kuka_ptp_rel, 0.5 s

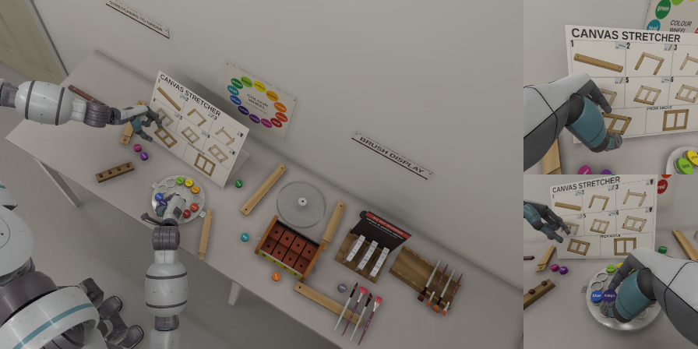R joints 24 28 -39 125 27 -62 57, 505 72 71, -9 61 -79, 99 14 0, 14, tips 21 34 153, 23 83 155, 9 54 84. L joints 81 77 -93 116 34 -31 103, 650 329 132, 21 -53 -82, -93 -37 0, 31, tips 21 -23 154, 22 -93 155, 9 -54 93. Torso joints 547. Base. Camera 271 -526 1682, 35 25 -90, 74 -66 10

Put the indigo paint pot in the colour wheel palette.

R: PTP_REL {A1 -1.15, A2 -0.48, A3 -0.68, A4 -1.15, A5 -1.34, A6 1.63, A7 -0.40}
R: GRIP(0.0)
R: SET_thumb({thumb_x 1.0, thumb_y -0.4, thumb_z -0.2})
R: SET_middle({middle_x 0.0, middle_y 1.0, middle_z -0.9})
L: PTP_REL {A1 -0.02, A2 0.03, A3 -0.01, A4 -0.03, A5 0.01, A6 0.08, A7 -0.01}
L: GRIP(30.4)
